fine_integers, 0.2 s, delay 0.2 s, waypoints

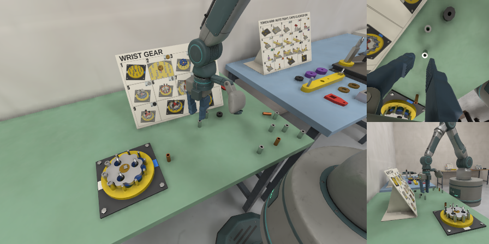R 504 14 75, 0 1 -100, -99 -14 0, 30. Camera 175 368 499, 57 -45 -69, -65 -76 -4
50444,1389,7498,-23675,20555,62,3038

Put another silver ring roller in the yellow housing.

50421,506,6146,-23736,20647,-15,3038
